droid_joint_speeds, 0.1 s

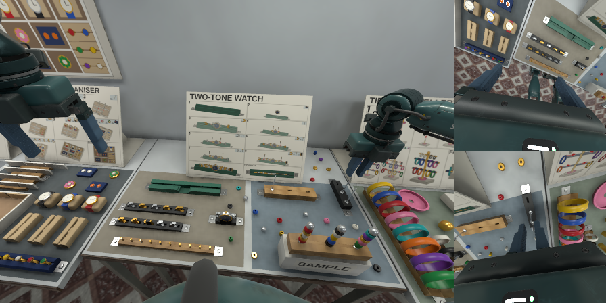R joints 92 76 -93 99 -90 89 35, 428 -423 117, 0 0 -100, -20 -98 0, 18. L joints 114 57 -88 108 -71 106 -126, 403 259 289, 1 0 -100, 0 -100 0, 110. Torso joints 317. Base. Camera 114 -10 495, 76 -9 -64, -11 -99 0

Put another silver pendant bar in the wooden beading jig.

[0.00, 0.00, 0.00, 0.00, 0.00, 0.00, 0.00, 0.84, 0.00, 0.00, 0.00, 0.00, 0.00, 0.00, 0.00, 0.00, 0.000, 0.000, 0.000, 0.00]
